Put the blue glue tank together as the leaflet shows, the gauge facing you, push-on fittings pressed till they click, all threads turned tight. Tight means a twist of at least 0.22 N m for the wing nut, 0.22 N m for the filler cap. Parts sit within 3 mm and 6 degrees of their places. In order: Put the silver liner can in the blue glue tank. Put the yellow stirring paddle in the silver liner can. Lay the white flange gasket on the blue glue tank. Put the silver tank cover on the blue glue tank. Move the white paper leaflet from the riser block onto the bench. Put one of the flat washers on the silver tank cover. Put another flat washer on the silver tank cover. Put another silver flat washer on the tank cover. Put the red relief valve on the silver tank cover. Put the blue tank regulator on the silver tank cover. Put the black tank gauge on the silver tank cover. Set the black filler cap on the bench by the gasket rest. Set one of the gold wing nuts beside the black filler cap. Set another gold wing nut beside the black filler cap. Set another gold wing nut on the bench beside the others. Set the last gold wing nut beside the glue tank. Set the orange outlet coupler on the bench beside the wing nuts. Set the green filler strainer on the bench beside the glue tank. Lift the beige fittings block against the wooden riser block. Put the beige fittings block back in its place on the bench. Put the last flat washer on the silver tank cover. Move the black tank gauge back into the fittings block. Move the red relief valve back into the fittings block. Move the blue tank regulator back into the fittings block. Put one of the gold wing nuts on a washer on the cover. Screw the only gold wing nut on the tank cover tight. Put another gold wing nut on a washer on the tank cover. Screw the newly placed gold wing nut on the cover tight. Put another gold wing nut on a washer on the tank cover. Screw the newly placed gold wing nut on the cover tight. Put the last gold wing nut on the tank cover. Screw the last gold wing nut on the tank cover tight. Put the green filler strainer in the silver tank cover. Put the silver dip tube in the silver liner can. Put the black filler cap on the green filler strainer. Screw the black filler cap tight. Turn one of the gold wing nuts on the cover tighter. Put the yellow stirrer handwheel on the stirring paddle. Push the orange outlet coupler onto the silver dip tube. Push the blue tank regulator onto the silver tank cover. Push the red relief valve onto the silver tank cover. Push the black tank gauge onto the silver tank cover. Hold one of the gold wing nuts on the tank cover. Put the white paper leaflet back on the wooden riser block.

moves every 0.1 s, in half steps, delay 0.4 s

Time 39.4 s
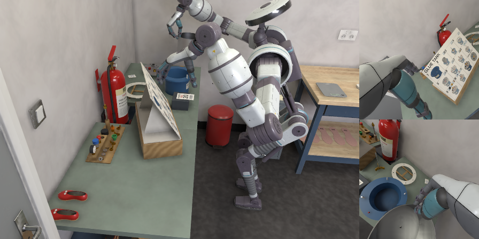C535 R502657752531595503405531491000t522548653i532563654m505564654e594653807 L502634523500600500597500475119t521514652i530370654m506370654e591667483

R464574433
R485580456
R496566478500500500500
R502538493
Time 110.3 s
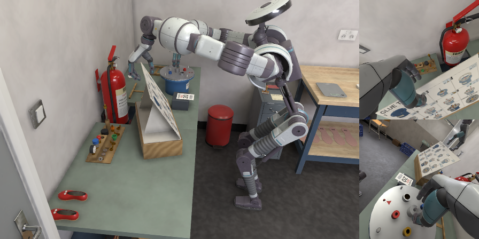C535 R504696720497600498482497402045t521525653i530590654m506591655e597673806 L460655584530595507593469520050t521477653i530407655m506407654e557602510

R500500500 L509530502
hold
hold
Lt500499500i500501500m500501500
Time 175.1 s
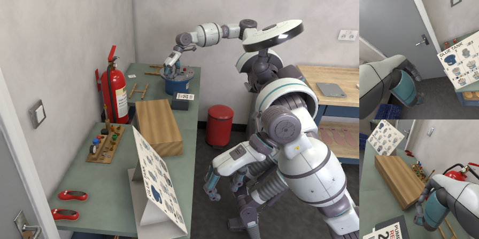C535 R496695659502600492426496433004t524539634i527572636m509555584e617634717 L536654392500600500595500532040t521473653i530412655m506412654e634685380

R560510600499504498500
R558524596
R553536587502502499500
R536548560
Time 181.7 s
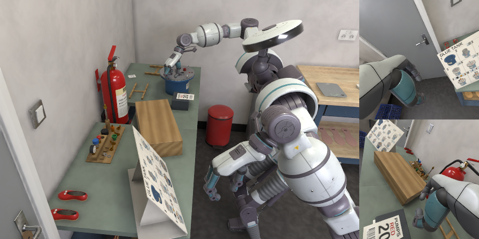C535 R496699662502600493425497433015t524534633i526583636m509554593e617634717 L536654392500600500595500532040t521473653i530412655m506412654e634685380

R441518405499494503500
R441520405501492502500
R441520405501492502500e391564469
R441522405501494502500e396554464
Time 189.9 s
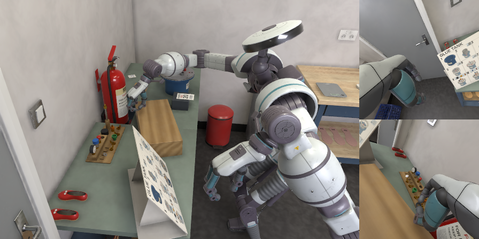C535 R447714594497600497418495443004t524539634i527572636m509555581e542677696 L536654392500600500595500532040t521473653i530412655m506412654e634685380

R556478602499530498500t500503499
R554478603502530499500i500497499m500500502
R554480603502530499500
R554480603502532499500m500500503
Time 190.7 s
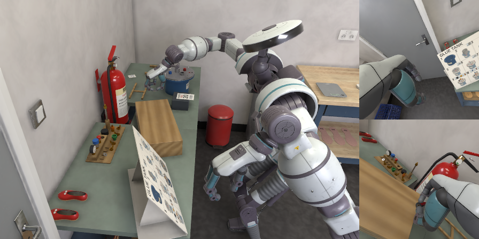C535 R470705636496600498402496481004t524539634i527572636m509555583e584655716 L536654392500600500595500532040t521473653i530412655m506412654e634685380

R554482603500528500500e597444490
R554484603500526500500e595446486
R554486603502524499500
R555486604502524499500
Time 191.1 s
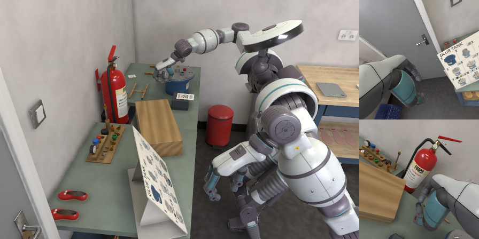C535 R480701655496600500400496500004t524539634i527572636m509555585e605640718 L536654392500600500595500532040t521473653i530412655m506412654e634685380

R555488604502522499500
R555488604500522500500
R555490604502520499500e570468473
R555492604502518499500e565474473
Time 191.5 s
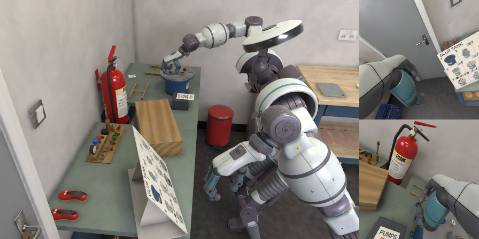C535 R491698676496600500402496519004t524539634i527572636m509555585e625629716 L536654392500600500595500532040t521473653i530412655m506412654e634685380

R555494604502516499500e558476473
R555498604500514500500e554476473
R556504606500512500500e547482477
R556508606502512499500i501497498e541486480
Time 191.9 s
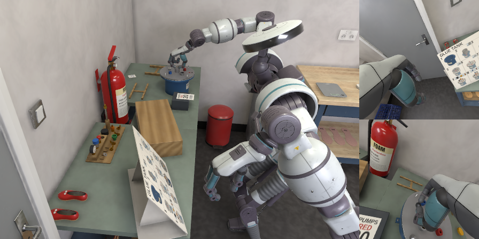C535 R504695700497600501406496535004t524539634i527572636m509555585e641620710 L536654392500600500595500532040t521473653i530412655m506412654e634685380

R553520601502512499500i501496498e528492485
R547532590500512500500t500504498m500500499e519498489
R533542564500508500500m500500498e510504497
R518546533502504499500m500500497e499508503
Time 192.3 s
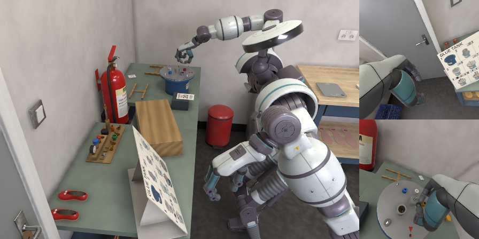C535 R515695721496600501410496544004t524539634i527572636m509555585e652616705 L536654392500600500595500532040t521473653i530412655m506412654e634685380

R506534511502502499500
Rt500503499m500500499
Ri500497498m500500501
Rm500500502
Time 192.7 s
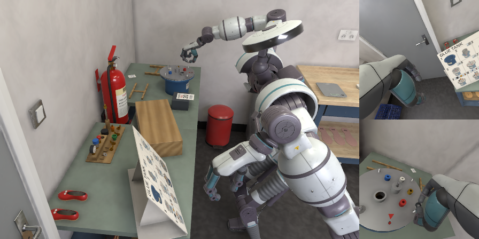C535 R524701737497600501413497550004t524539634i527572636m509555584e657615703 L536654392500600500595500532040t521473653i530412655m506412654e634685380

Rm500500503
R500504500
R500510500
R500512500
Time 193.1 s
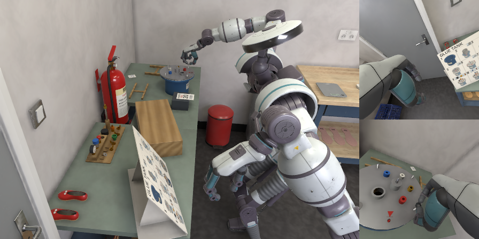C535 R524705738497600502414497550004t523539634i527572636m509555582e656616703 L536654392500600500595500532040t521473653i530412655m506412654e634685380

R501512502
R499510503
R497510504
R497508504
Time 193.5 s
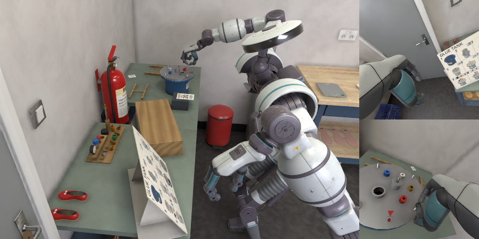C535 R524706738497600502414497550004t523539634i527572635m509555585e656616703 L536654392500600500595500532040t521473653i530412655m506412654e634685380

R500506500
hold
Rt501502499i500499500
R500500500
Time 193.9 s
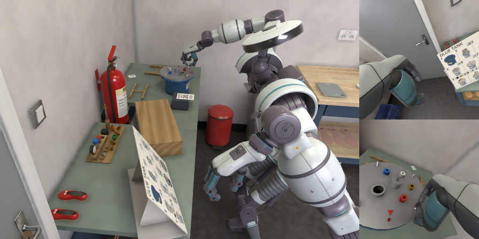C535 R524708739497600502414497550004t523539634i527572635m509555585e655616704 L536654392500600500595500532040t521473653i530412655m506412654e634685380

Rt500503500i500499501m500500508
Rt500504501i500497501
Rt500504501i500496501
Rt500501501i500499501
R500498500t500497500i499508500
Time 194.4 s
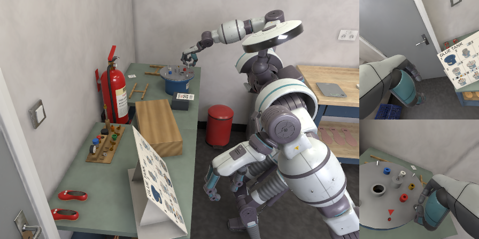C535 R524709739497600502414497550000t524542633i527569634m509555585e655617704 L536654392500600500595500532040t521473653i530412655m506412654e634685380

Rt500492500i498512500
R500488500t500493500
R500474500t500496500i499505500
R500466500
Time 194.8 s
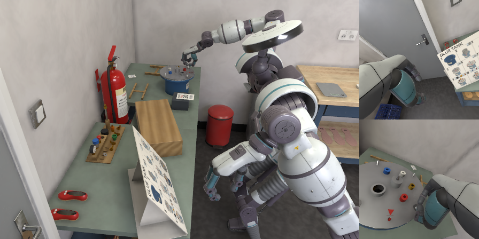C535 R524709739497600502414497550000t524545634i528566636m509555592e655617704 L536654392500600500595500532040t521473653i530412655m506412654e634685380

R500466500
R500476500
hold
R500498500
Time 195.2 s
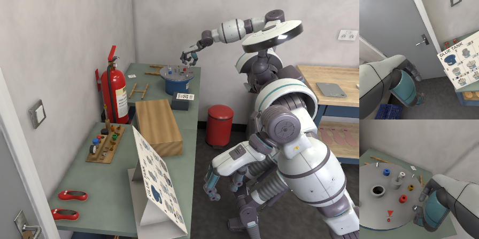C535 R524707739497600502414496550008t524538634i526578636m509555593e655616703 L536654392500600500595500532040t521473653i530412655m506412654e634685380

hold
hold
R500492500
R500478500
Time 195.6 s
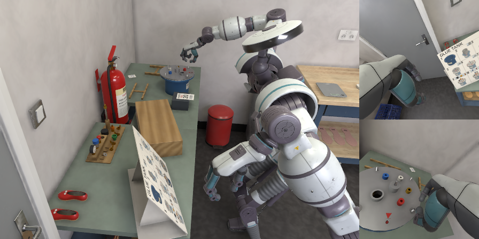C535 R524702739497600502414496550008t524538634i526578636m509555593e656614702 L536654392500600500595500532040t521473653i530412655m506412654e634685380

R500476500
R500486500
R500496500
hold
hold
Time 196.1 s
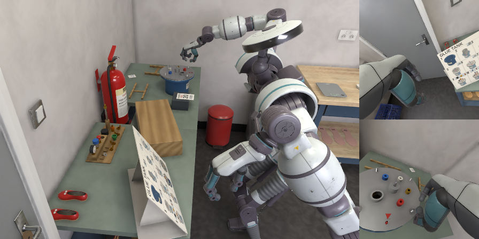C535 R524700739497600502414496550008t524538634i526578636m509555593e657614702 L536654392500600500595500532040t521473653i530412655m506412654e634685380

Rt507503501i499505503m499499502
Rt533518502i499529510m499502522
Rt553539492i502561508m497542558
Rt553558475i506583487m497607550
Rt527566461i509565479m499629510
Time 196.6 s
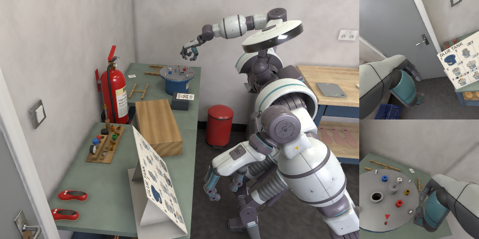C535 R524698739497600502414497550008t524538634i526578636m509555593e657613702 L536654392500600500595500532040t521473653i530412655m506412654e634685380

Rt495558461i510534481m501596476
Rt490533475i507511491m501529484
Rt492512491i502500501m500502498
Rt499490506i493470522m499471518
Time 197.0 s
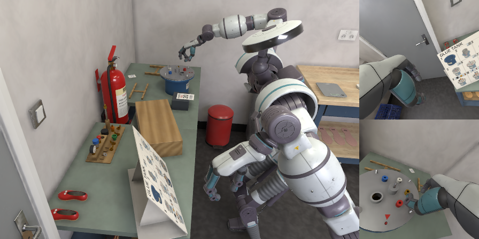C535 R524698739497600502414497550014t566561634i525621647m506570636e657613702 L536654392500600500595500532040t521473653i530412655m506412654e634685380

Rt492471516i488430533m500410514
Rt478455516i492400524m501385478
Rt462445503i497422509m503406445
Rt465456494i500456497m502458448
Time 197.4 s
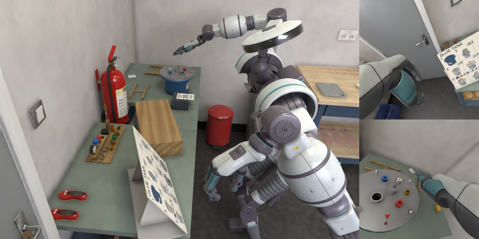C535 R524698739497600502414497550030t577626591i536672625m506680635e657613702 L536654392500600500595500532040t521473653i530412655m506412654e634685380

Rt477474493i501482496m501490477
Rt488492493i501492498m501497492
Rt494499495i501495499m500499494
R495488491500498500500t498499498i500496499m500500495e503504501
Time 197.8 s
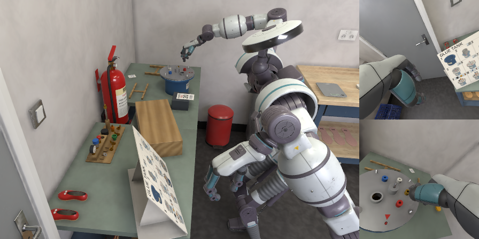C535 R524698739497600502414497550000t562592609i525591659m507576636e657613702 L536654392500600500595500532040t521473653i530412655m506412654e634685380

R486470475500496500500t498499498e500502500
R472460449502494499500e492496502
R458466423502490499500e482498508
R444478403503488501500e472506515
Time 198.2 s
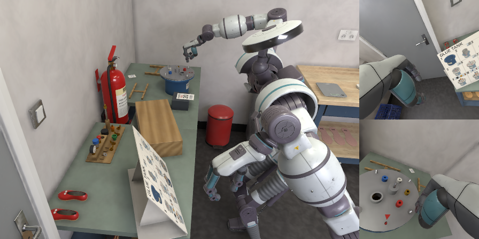C535 R524698739497600502414497550000t533556603i526563655m508554597e657613702 L536654392500600500595500532040t521473653i530412655m506412654e634685380

R441488398501486502500
R441496398501486502500
R443502397501484502500
R442506395503484501500
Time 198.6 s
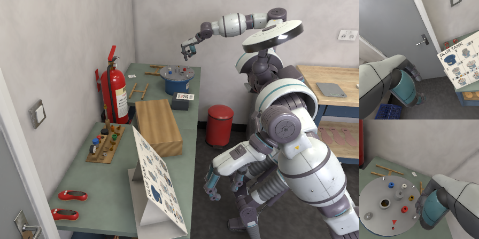C535 R519691729497600503412496547000t530554600i526560654m508554593e656613702 L536654392500600500595500532040t521473653i530412655m506412654e634685380

R441506398503482501500e437532530
R441510398503480501500e431542531
R443512397501478502500
R444514398501476502500
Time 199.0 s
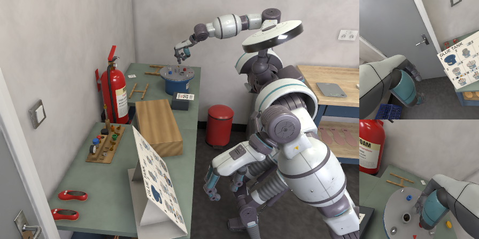C535 R509690711496600504408495539000t530555600i526560654m508554593e647615707 L536654392500600500595500532040t521473653i530412655m506412654e634685380

R444514398504474503500
R444516398504474503500
R443516397504472503500
R441516398502470504500
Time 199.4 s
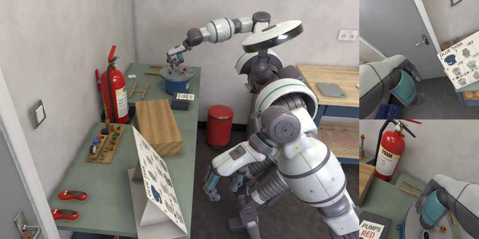C535 R497691690495600506404494526000t530555600i526560654m508554593e633622713 L536654392500600500595500532040t521473653i530412655m506412654e634685380

R444518398502468504500
R445520400503468505500
R444520398503468505500
R444520398503468505500
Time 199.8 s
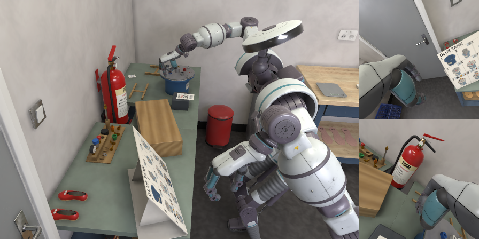C535 R485694669493599507401492509000t530555600i526560654m508554593e615632717 L536654392500600500595500532040t521473653i530412655m506412654e634685380

R444520398503466505500
R445520400503466505500e403568478
R445522400501466506500
R443520401501468506500
